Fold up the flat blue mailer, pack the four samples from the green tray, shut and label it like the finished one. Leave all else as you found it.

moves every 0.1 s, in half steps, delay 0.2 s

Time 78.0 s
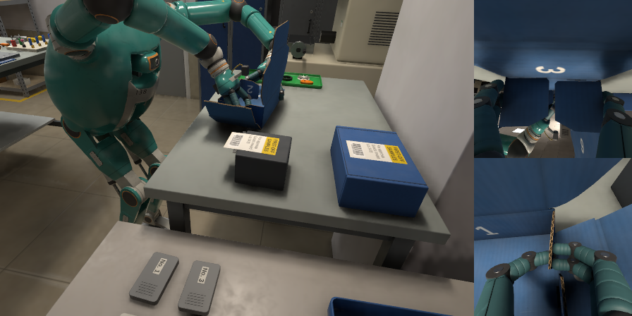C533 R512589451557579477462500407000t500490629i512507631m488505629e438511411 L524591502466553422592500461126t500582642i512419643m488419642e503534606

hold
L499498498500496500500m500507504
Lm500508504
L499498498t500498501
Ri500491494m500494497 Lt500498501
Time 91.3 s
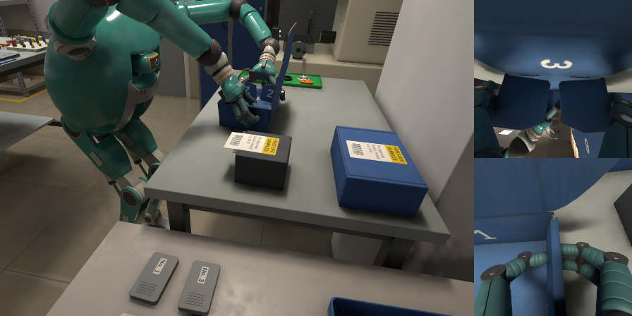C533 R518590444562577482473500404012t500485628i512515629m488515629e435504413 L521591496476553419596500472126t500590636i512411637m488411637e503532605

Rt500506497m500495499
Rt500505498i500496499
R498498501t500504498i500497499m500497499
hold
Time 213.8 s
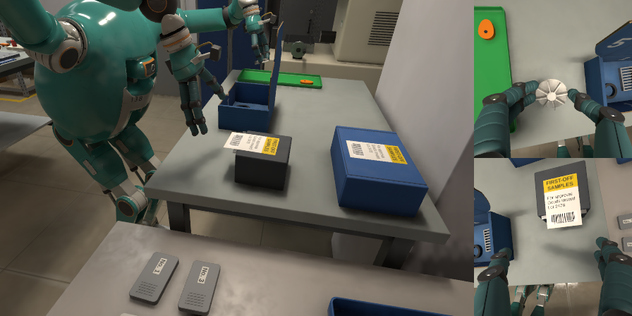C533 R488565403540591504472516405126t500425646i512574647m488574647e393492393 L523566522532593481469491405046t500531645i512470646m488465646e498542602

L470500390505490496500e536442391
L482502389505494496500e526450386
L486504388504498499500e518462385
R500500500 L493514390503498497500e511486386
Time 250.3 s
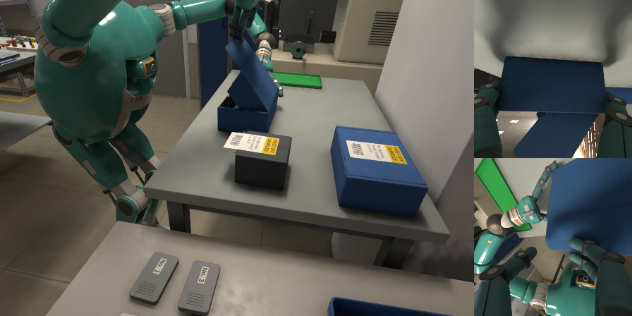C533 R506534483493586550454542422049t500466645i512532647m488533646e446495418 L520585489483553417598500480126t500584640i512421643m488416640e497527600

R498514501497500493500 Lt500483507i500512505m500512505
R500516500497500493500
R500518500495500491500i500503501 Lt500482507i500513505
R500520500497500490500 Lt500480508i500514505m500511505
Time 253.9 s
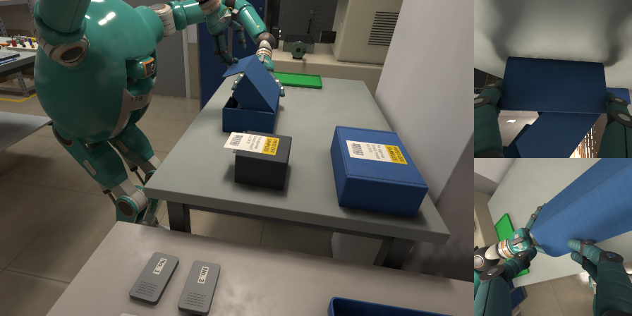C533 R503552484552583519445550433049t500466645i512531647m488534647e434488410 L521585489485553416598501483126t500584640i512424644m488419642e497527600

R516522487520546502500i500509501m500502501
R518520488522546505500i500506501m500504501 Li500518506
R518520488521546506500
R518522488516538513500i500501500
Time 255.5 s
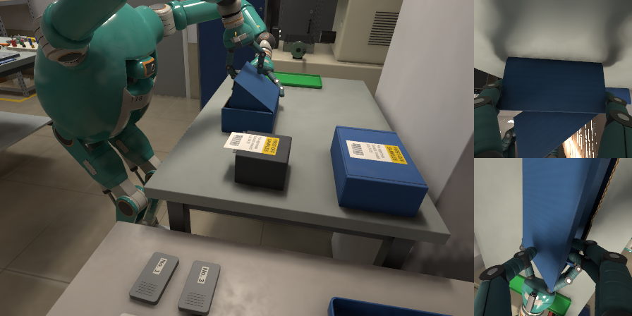C533 R512565478534594507406534497050t500466645i512534647m488533647e447499415 L521585489485553417598501482126t500583640i512423644m488419641e497527600

hold
Ri500494500
hold
R502504499500500497500
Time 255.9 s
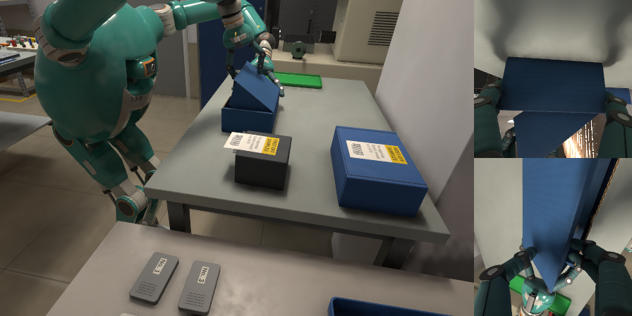C533 R512565478534594507406534497050t500466645i512533647m488533647e447499415 L521585489485553417598501482126t500583640i512423644m488419641e497527600

R490516500500502490500i500494499e490488498
R480526501499504486500e486484496
R478528502498502488500e492492496 Li500522506
R482528499497502500500t500502500i500497500e502504499
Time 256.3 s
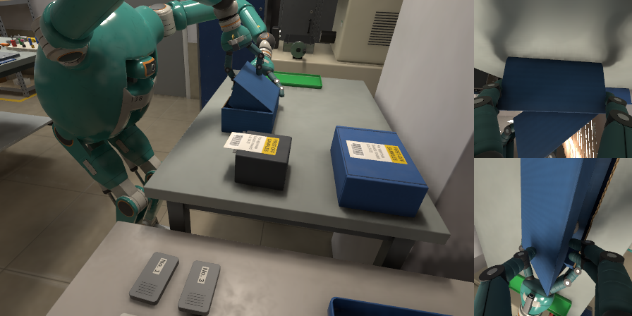C533 R510567478540592506408540498051t500464646i512531646m488533647e445497415 L520585489484553417598501482126t500583641i512423644m488419641e497527600

R487520497495504519500
R486516496495504538500t500502500m500499500
R485516494498502542500t500506499i500495499m500496499
R482518494503500536500t500507499 Li500524507
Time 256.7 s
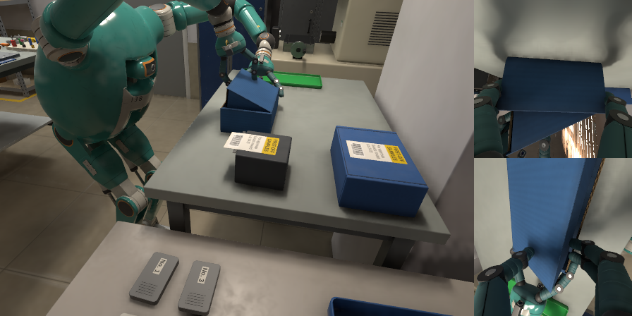C533 R506571478529596503404529499054t500462646i512532647m488533647e448499417 L520585489484553417598500482126t500582641i512423644m488418641e497527600

R481520495504500527500t500508499i500496499m500496499
R485520497504500520500t500508499i500498500
R489520499504500515500t500501500i500505501m500504501
R490522500502500512500t500502500 Lt500477508i500526508
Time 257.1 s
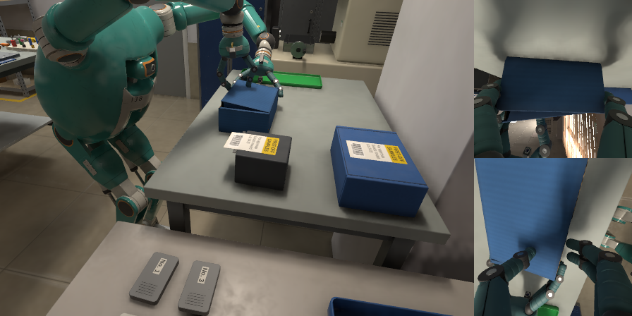C533 R503574477510599506400510500046t500465645i512527646m488529646e451503417 L520585489484553417598500481126t500582641i512422644m488418640e497527600

R493520501
R496516501i500502500
Rt500505500
Li500528508
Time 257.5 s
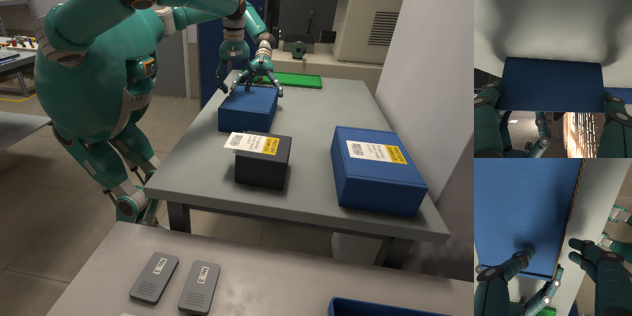C533 R502576477506600506400506500053t500463645i512533647m488533647e451505417 L520585489483553417598500481126t500582641i512422644m488418640e497527600

Rt500506500
hold
Rt500507500
hold
R494504499t500507500i500495500m500495500 Lt500485506i500520506m500504502
R493476495500500503500t500513500i500488500m500488500 Lt500496502i500506503m500501501
R495446484499502498500t500513500i500488500m500488500 Lt500501499i500499499m500499499
R490438449497506484500t500503500i500499500m500499500 Lt500502499i500498499m500498499
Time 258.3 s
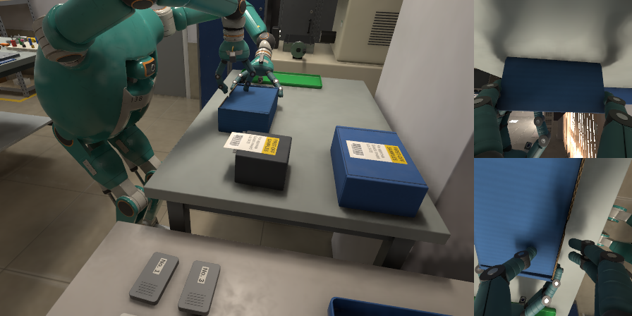C533 R501574477506600506400506500041t500470646i512528647m488528647e451504417 L520585489483553417598500480126t500583641i512421643m488417640e497527600

R482450414495510471500t500507498i500494499m500495499e422458429 Lt500502498i500497498m500497498
R479466394494512467500t500505500i500495500m500495500e408468418 L502496499t500504497i500495497m500495497
R478476390492510465500t500507499i500494499m500495499 Lt500514489i500484489m500484491
R478484390491510463500t500512496i500490497m500490497 L500496500t500514489i500483489
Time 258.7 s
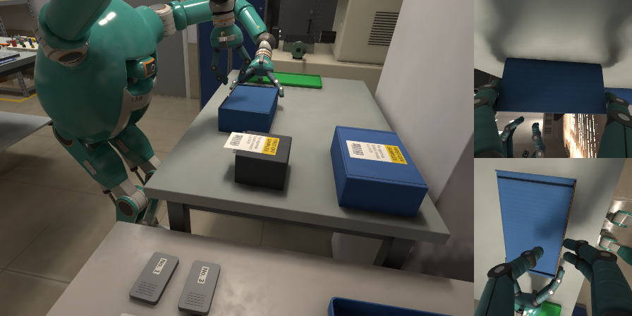C533 R498563460525597502403525506024t500480645i512520647m488521646e435496403 L520585489483553417598500480126t500586638i512417641m488414638e497527600

R478488390493512462500t500502499i500497499m500498499 L500488500
R476494388493512462500t500496501i500502501m500501501 L500460500m500499498
R476500388491512463500t500494503e393536437 L501434502502504496500
R476502388491512463500e392544449 L504422512510514484500
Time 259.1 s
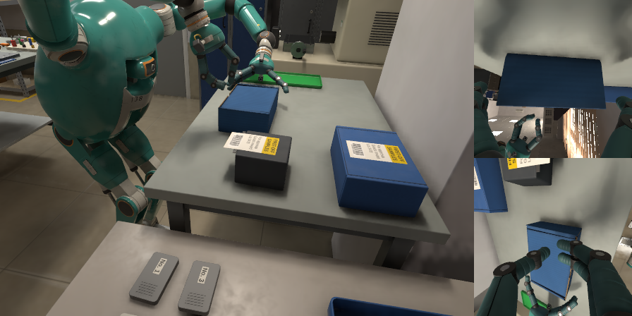C533 R494560435552585493415552512014t500484644i512515645m488516645e413500386 L520581489483553417598500481126t500599628i512401631m488400630e497525600

R478502390493512462500e390554456 L510424522520524471500m500498499
R480504398492512465500 L514446527525530464500i500499499
R481504407493512469500 L515468529529534459500
R487504426493508475500 L515482531530536458500
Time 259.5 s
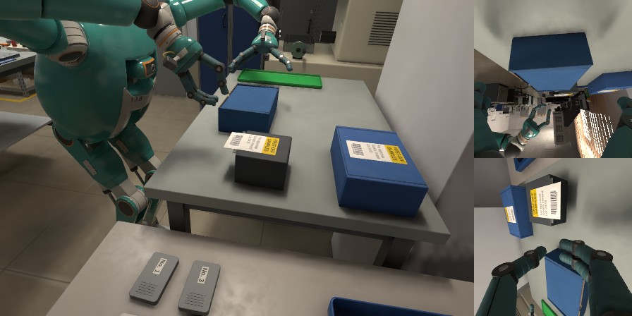C533 R490560411572567483434574515020t500481646i512518647m488518646e389511376 L522566494482566427592485464126t500600627i512401631m488400630e494514599

R490502449495506481500 L514482530529534459500
R496500475 L513484528525532461500
R499500493 L511484527524528466500
L511488520519522472500
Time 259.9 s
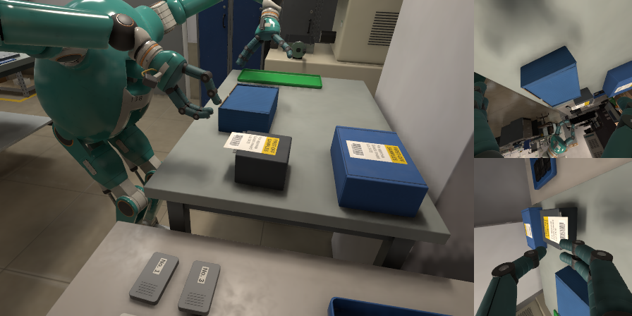C533 R487560399580556478446583515020t500481646i512518647m488518646e377518374 L525562501490584447571469437126t500600627i512402631m488400630e493508596

L504494512512516480500
L502498506507508489500
L501498502
hold
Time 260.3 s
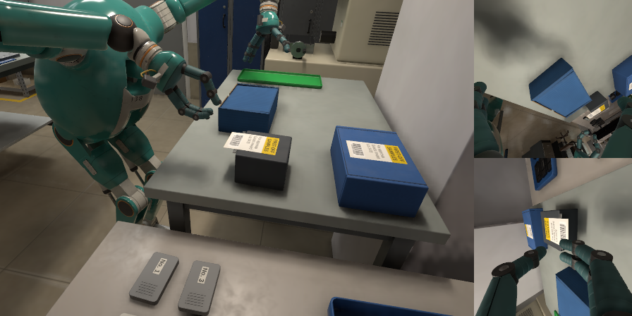C533 R488560399580556478446583515020t500481646i512518647m488518646e377518374 L527561504498590457557466426126t500600627i512402631m488400630e492505595

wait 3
Lt500499501i500500501m500502501
Lt500493507i500507505m500508506
Lt500484513i500516511m500517511
Lt500479515i500522513m500522513
Lt500482512i500518511m500518511
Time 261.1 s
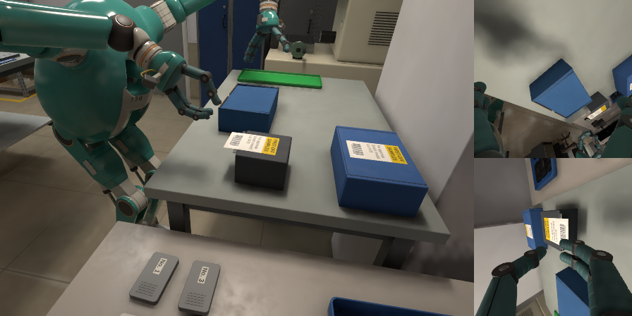C533 R488560399580556478446583515020t500481646i512518647m488518646e377517374 L527560504498590457558466426126t500596632i512405634m488405634e492505595

Li500511506m500511506
hold
hold
R500502500 L500500500502504499500t500499500i500502501m500502501
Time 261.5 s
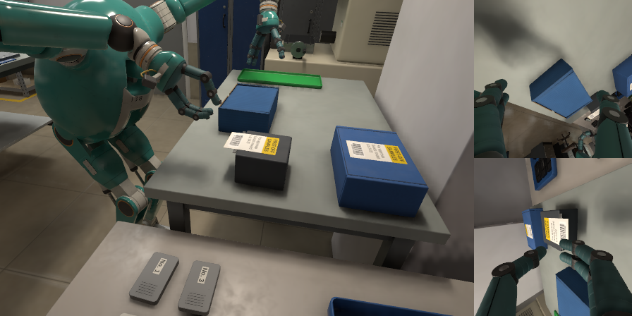C533 R488560399580556478446583515020t500481646i512518647m488518646e377517374 L527560504498590457558466426126t500576645i512424646m488425646e492505595

R504516499 L504498492507516497500t500491499i500510500m500510500e509490472
R509532495500498500500 L508496481515530493500t500489499i500512500m500513500e515484449
R512546493 L509494472522544490500t500490499i500511499m500511499
R515554493500498500500 L509492470527552486500t500492500i500511500m500511500
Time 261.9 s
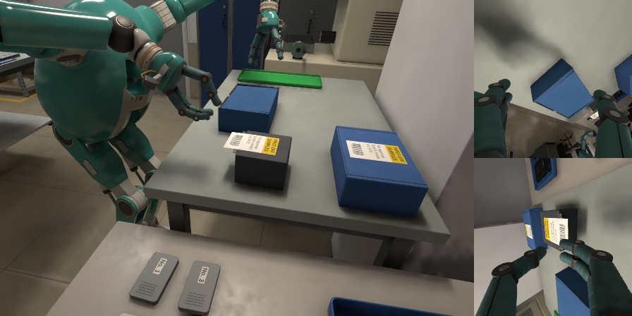C533 R488563399580556478446583515020t500481646i512518647m488518646e378518374 L527560503496592461550468420120t500569646i512432647m488432647e494504590

R519554492500498500500 L510492468529554485500t500493500i500512500m500512500
R525546490500498500500 L510492468527554486500t500494500i500512500m500513500
R532530492 L509494470526550487500t500494500i500512500m500512500
R535518492e537492501 L509494472524546488500t500493500i500512500m500512500
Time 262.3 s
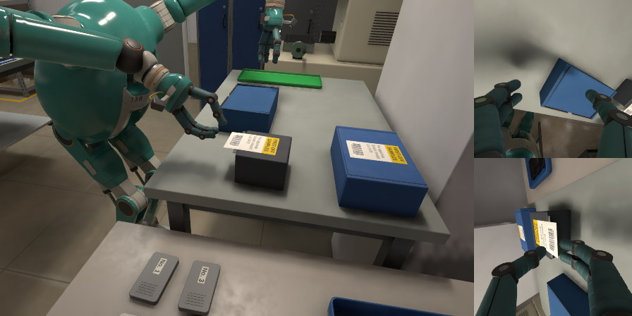C533 R492574397580556479446583514020t500481646i512518647m488518646e385519373 L529559497494598482512483402094t500558646i512447647m488447647e498501571

R529508492 L506494479520538489500t500492500i500512500m500512500
R521504494 L504496486514526491500t500491500i500512500m500512500
R510502497 L502498493507514497500t500491500i500512500m500512500
Lt500491500i500511500m500510500
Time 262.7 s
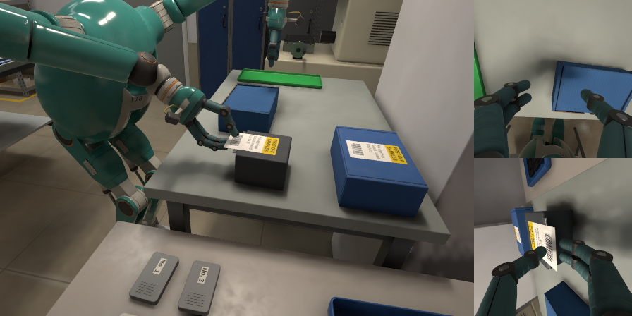C533 R499578395580556479446583514020t500481646i512518647m488518646e391518374 L531558492499600500479499402071t500550646i512461647m488462647e498500559

L502500499t500491500i500505500m500505500
Lt500489500i500504500m500504500
Lt500488500
Lt500498499i500503499m500503499
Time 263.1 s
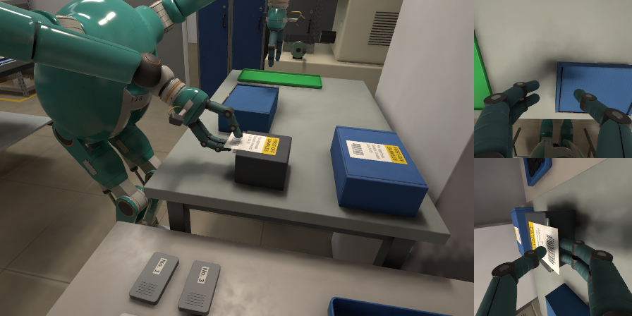C533 R500578395580556479446583514020t500481646i512518647m488518646e392518374 L532557491500600502475502403050t500539646i512471647m488472647e498501558

Lt500492498i500508498m500508498
Rt500502500i500498500m500499500 Lt500498500i500501500m500500501
Rt500506500i500495500m500496500 Lt500492499i500503500m500503500
Lt500499501i500497501m500497501
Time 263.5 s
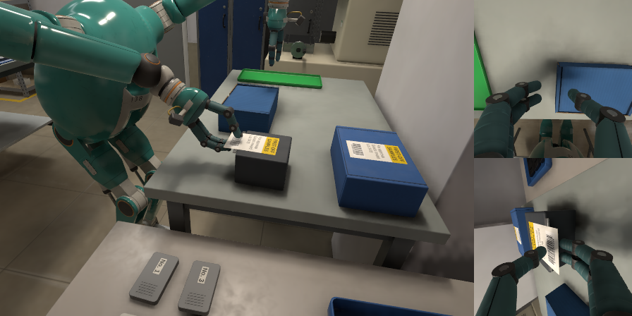C533 R500578395580556479446583514020t500481646i512518647m488518646e392518374 L532557491500600502475502403035t500529645i512477646m488477645e498501558

Rt500506500i500495500m500496500
Rt500506500i500495500m500496500 Lt500501501
Rt500506500i500495500m500496500
Rt500506500i500495500m500496500 Lm500499500
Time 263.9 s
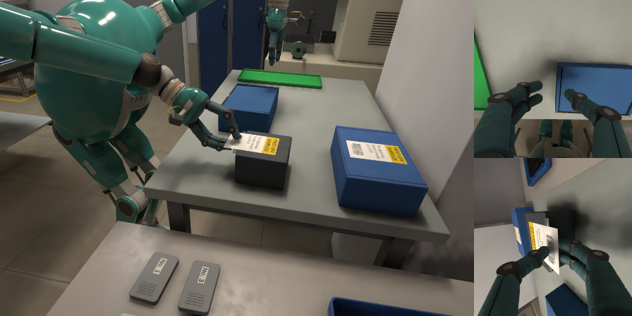C533 R500578395580556479446583514008t500488646i512513647m488514646e392518374 L532557491500600502475502403035t500527645i512475646m488475647e498501558

Rt500501500i500495500m500495500
Ri500499499
Rt500504499i500498499m500499500
Rt500508497i500497499m500499499
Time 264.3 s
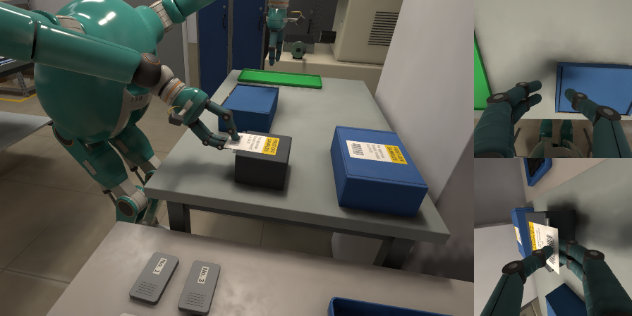C533 R500578395580556479446583514001t500491647i512509647m488510647e392518374 L531557491500600502475502403035t500527646i512475647m488474647e498501558

Rt500511496i500494498m500496498
Rt500511495i500492497m500494497
Rm500493497
hold
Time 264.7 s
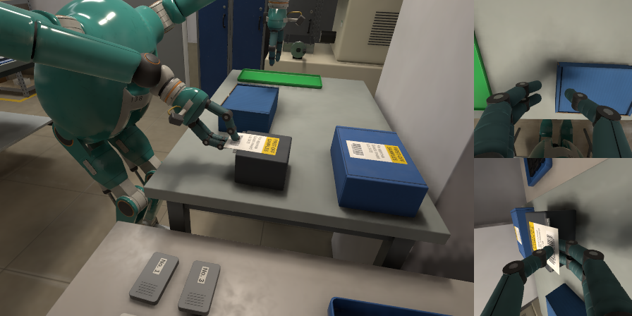C533 R500578395580556479446583514000t500493646i512509647m488509647e392518374 L532557491500600502475502403035t500527646i512474647m488474647e498501558

R498498501i500492497
R498494501
R496488501
R494482502
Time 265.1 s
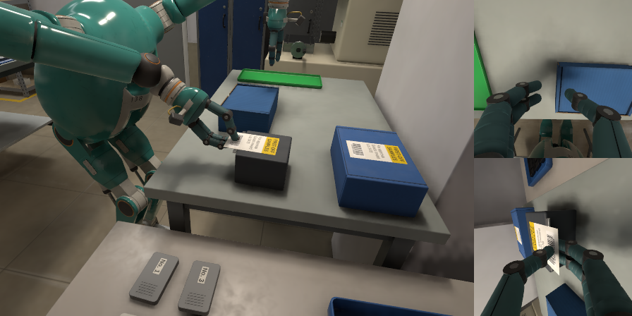C533 R500577395580556479446583514000t500493646i512508647m488509646e392518374 L532557491500600502475502403035t500527646i512474647m488474647e498501558

R490462503
R488438504
R492428519
R496428539
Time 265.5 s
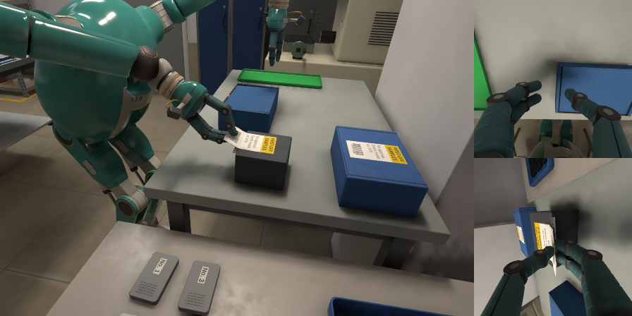C533 R498571395580556479446583514000t500494645i512507647m488508646e387517374 L531557491500600502475502403035t500527646i512474647m488474647e498501558

R503446562e525472508
R511474581e555464514
R517490591
R517496591
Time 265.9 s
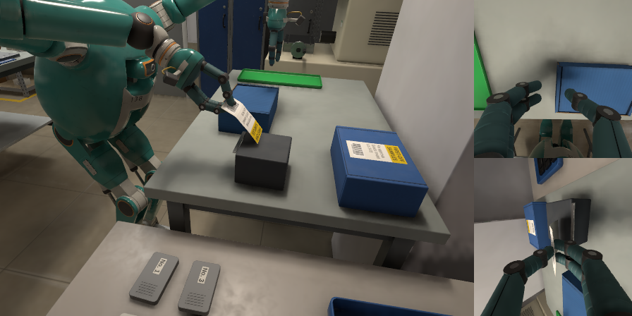C533 R498558406580556479446583514000t500494645i512507647m488508646e393511376 L531557491500600502475502403035t500527646i512474647m488474647e498501558

R517498591500498500500
R517496591e584468540
R516496593e586466549
R516496593e584470556
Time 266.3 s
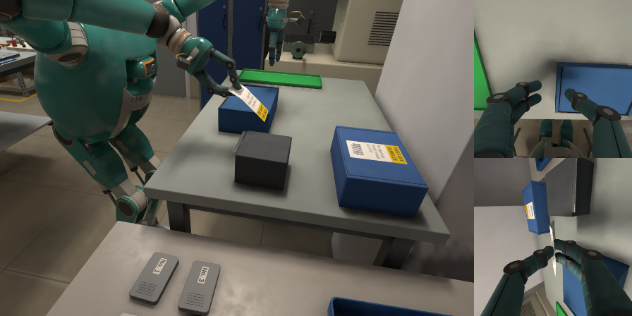C533 R502557426580556480445583514000t500494645i512507647m488508646e412504383 L532557491500600502475502403035t500527646i512474647m488474647e498501558

R517498591e580474561
R517498591502498499500e575478568
R516496587
R516496580
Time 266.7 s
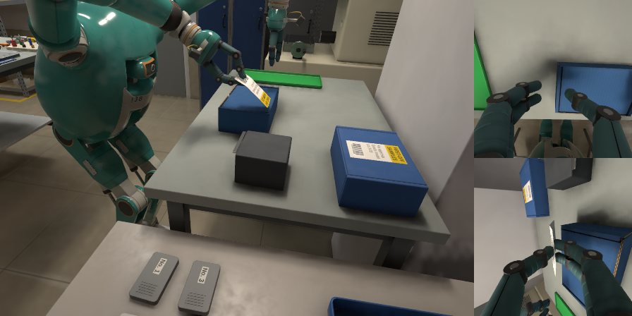C533 R505556447580556480445583514000t500494645i512507647m488508646e430498397 L532557491500600502475502403035t500527646i512474647m488474647e498501558

R513498567
R507498551e532490546
R505498529
hold
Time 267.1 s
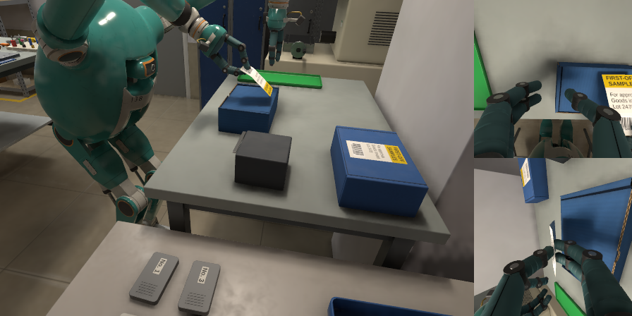C533 R508556463580556481446583514000t500494645i512507647m488508646e441496409 L532557491500600502475502403035t500527646i512474647m488474647e498501558

R500502500
hold
hold
R500506500 L497502493
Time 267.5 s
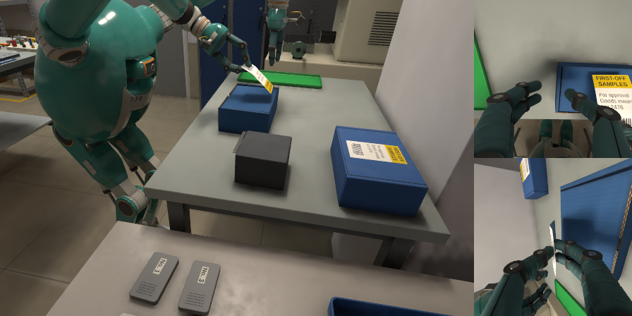C533 R509555466581556481446583514000t500494645i512507647m488508646e441496411 L531557491500600502475502403035t500527646i512474647m488474647e498500558

R500516500 L494504479
R502522499 L490506465
R503522500500502500500 L486508454
R498524501t500508496 L485508450
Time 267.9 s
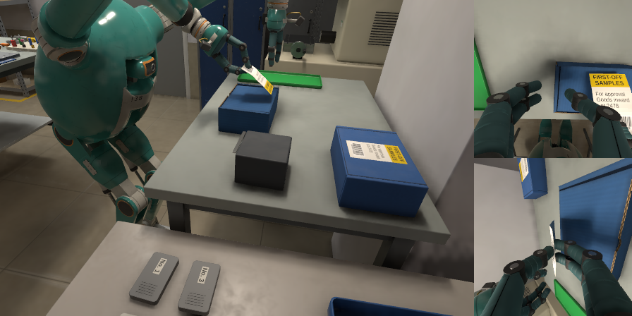C533 R509558466581556481446583514000t500494645i512507647m488508646e443497411 L531558488500600502475502403035t500527646i512474647m488474647e498501554

R494522502 L484508449e491500454
R491520502 L484508446
R491518502e506502508 L484508446
R491516502 L484510446
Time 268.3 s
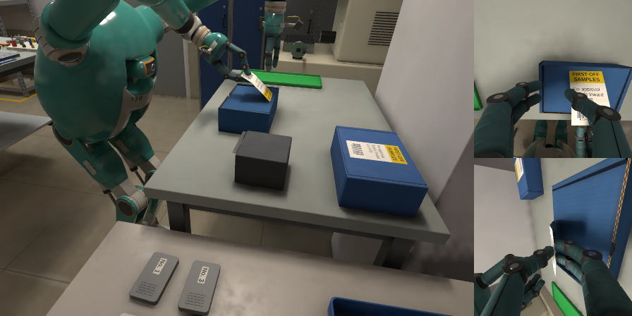C533 R508563466580556480446583514000t500494645i512507647m488508646e445500411 L527560477500600502475502403035t500527646i512474647m488474647e497502543

R493514503 L484512449
R491520502 L488522456
R490526503 L491534466
R491520502 L494542479499502498500
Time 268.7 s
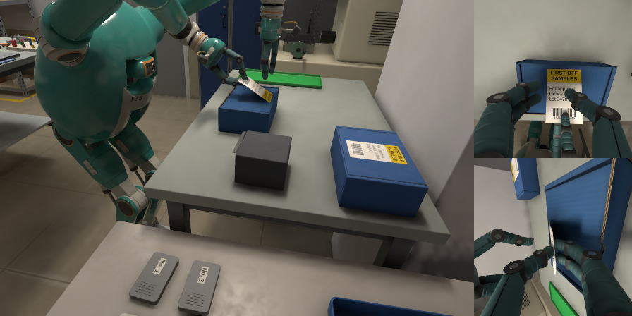C533 R506566467580556480446583514000t500494645i512507647m488508646e447501413 L524562465500600502475502403035t500527646i512474647m488474647e495505533

R496508501 L499544493
L500542500500500500500
L500534500
L500526500
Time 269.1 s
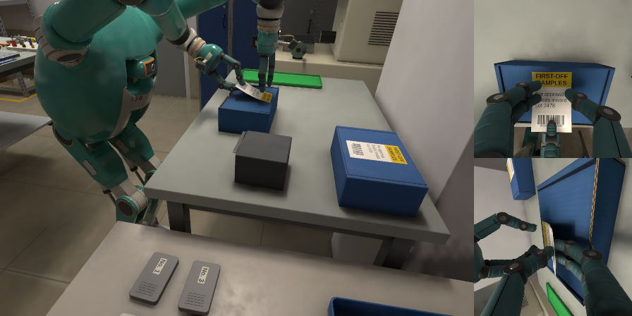C533 R505570467580556480446583514000t500494645i512507647m488508646e448503413 L523572462500600502474502403035t500527646i512474647m488474647e496509531

L500520500
L500510500
hold
Lt500501500
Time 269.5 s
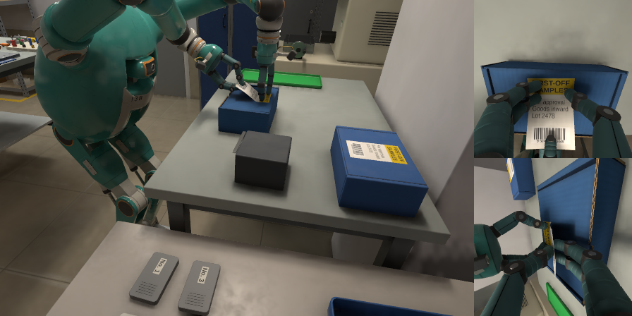C533 R505570467580556480446583514000t500494645i512507647m488508646e448503413 L523576462500600501475501403035t500526645i512474647m488474647e497511531

hold
Rt500506497i500494497
Rt500503499i500497499m500497499
Rt500499500i500501500m500501500 Lt500501501
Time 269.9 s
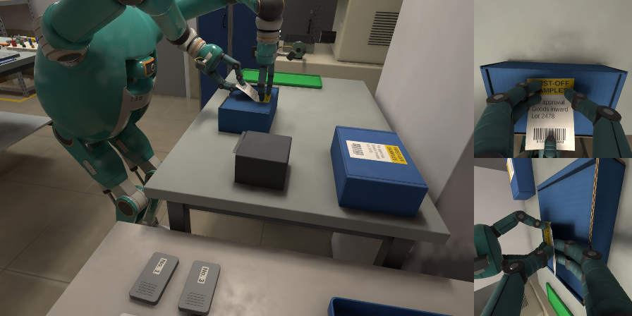C533 R505570467580556480446583514000t500494645i512507647m488508646e448503413 L523576462500600501475501403035t500527645i512475646m488474647e497511531

Rt500498500i500502500m500502500
Rt500497500i500503500m500503500 Lt500502501i500499501
Rt500496500i500504500m500504500
Rt500491500i500507500m500509500 Li500499500
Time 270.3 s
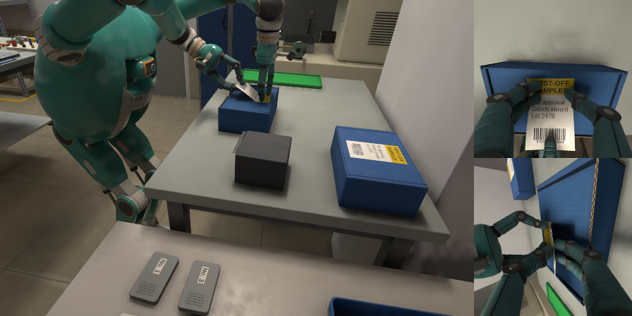C533 R505569467580556480446583514000t500492646i512509647m488509646e448503413 L523576462500600501475501403035t500526645i512474646m488474647e497511531

Rm500510500
Rm500509500 Li500498500
Rm500507501
Rm500501501
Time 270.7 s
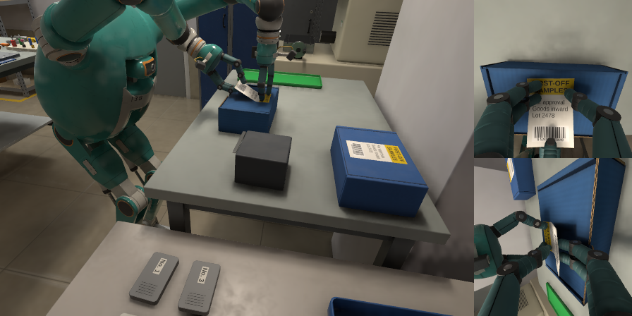C533 R505569467580556480446583514016t500484646i512516647m488518646e448503413 L523576462500600501475501403035t500527645i512474647m488474647e497511531

Rm500495500
R498500501i500500499
R494500502 Lt500503500
R487500503 Lt500503501
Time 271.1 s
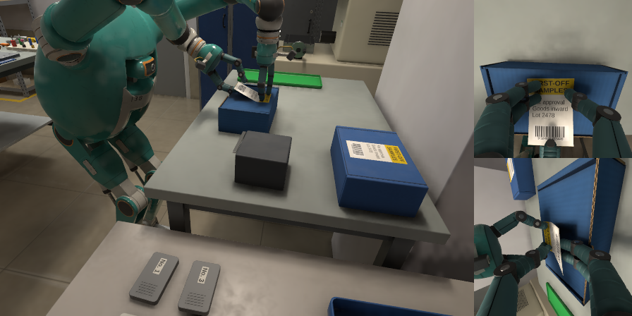C533 R505569467580556480446583514018t500483646i512517647m488519647e448503413 L523576462500600501475501403035t500527645i512474647m488474647e497511531

R471494490498490507500m500498500
R455484470500476516500m500499500e432476432 Li500500501
R457482447500466523500e391470403 L500508500
R468484435500458528500e367484396
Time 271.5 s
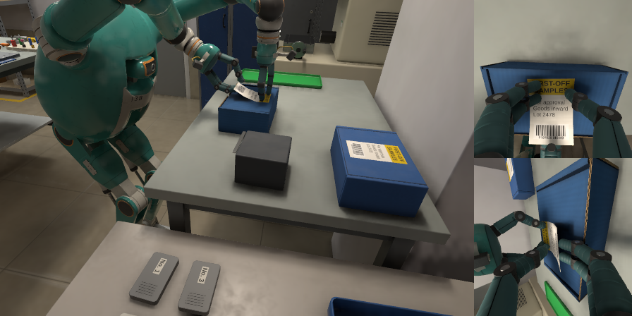C533 R500569466579559484442581510016t500483646i512516646m488516647e441500406 L523576462500600501475501403036t500528646i512473647m488474647e497511531

R479484432501456530500e367502409 Li500501500
R486484434499458527500e386510432
R489486439496458524500e412512455 L500508500
R491488441494458521500e435524465 L498504501
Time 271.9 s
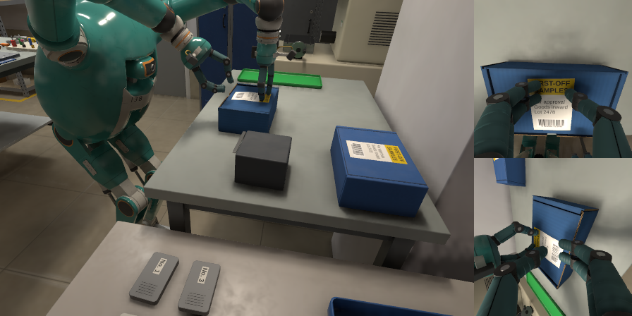C533 R493565452567574507427567490016t500483646i512516646m488516647e414499387 L523576462501600501475501403036t500527646i512473647m488474647e497511532

R494488438488456517500e456534468 L496496501
R493494437483452517500e474538475 L491488502
R494494435476448512500e485532481 L477484506t500500499
R497494433469444507500 L462488510t500499499
